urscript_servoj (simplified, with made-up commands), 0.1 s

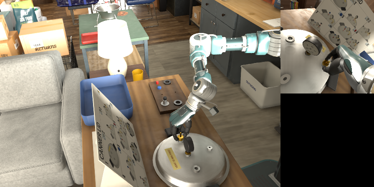R joints 87 32 -95 98 50 -71 75, 611 -34 65, 0 0 -100, 100 -1 0, 11, tips 14 28 125, 17 62 126, 6 45 70, -10 42 62, -21 41 56. Torso joints 613. Base. Camera 988 662 829, -25 -79 -57, -94 34 -6
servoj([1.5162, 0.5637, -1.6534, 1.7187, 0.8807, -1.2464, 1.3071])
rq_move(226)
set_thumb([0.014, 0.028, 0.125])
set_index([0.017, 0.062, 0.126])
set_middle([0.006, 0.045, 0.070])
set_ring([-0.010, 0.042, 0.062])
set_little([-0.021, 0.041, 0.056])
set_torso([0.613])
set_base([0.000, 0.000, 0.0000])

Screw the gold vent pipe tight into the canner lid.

servoj([1.5162, 0.5624, -1.6534, 1.7178, 0.8821, -1.2474, 1.3073])
rq_move(221)
set_thumb([0.015, 0.026, 0.124])
set_index([0.015, 0.066, 0.125])
set_middle([0.006, 0.045, 0.069])
set_ring([-0.010, 0.042, 0.063])
set_little([-0.022, 0.041, 0.056])
set_base([0.000, 0.000, 0.0002])
